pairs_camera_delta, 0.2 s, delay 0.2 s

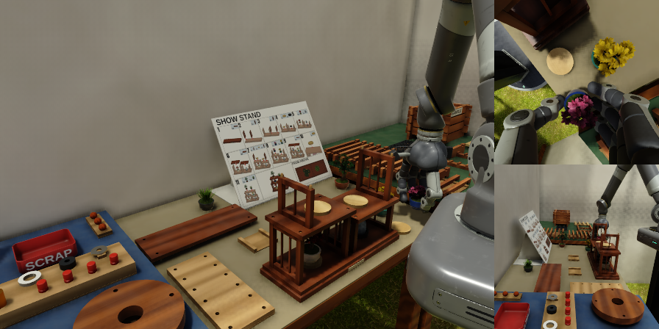R 480 97 1004, 3 93 36, -4 -36 93, 43, tips 0 -32 176, 30 28 178, 0 35 179, -30 25 177. Base. Camera 524, -3 -94 -35

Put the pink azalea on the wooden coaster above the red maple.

position x=-34 y=-82 z=-53 rotation rx=-0.3 ry=-3.7 rz=-1.2 grip=-14 thumb thumb_x=+0 thumb_y=+0 thumb_z=+0 index index_x=+0 index_y=+3 index_z=+0 middle middle_x=+0 middle_y=-8 middle_z=-2 ring ring_x=+0 ring_y=+3 ring_z=+0 | base forward=+0 left=+0 turn_left=+0.0
